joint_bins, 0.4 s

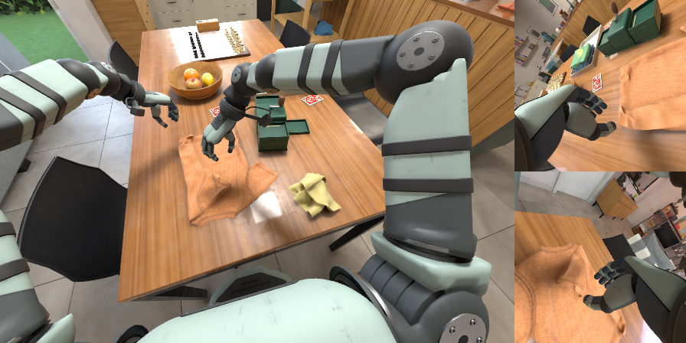R joints 132 14 42 87 3 -55 -89, 476 -4 880, 0 0 -100, -32 95 0, 32, tips 13 17 104, 18 62 105, 3 62 105, -10 63 102. L joints 124 20 38 63 20 -41 -65, 651 143 881, -2 0 -100, -67 74 1, 26, tips 13 -20 104, 18 -58 105, 4 -59 105, -11 -60 102. Torso joints 555. Base. Head -14 55. Camera 126 -17 1277, 55 -14 -82, -24 -97 0

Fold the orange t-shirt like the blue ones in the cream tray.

128 128 128 128 128 128 128 102 128 128 128 128 128 128 128 128 128 128 128 128 128 128 128 128 128 128 128 83 128 128 128 128 128 128 128 128 128 128 128 128 128 128 130 93 128 128
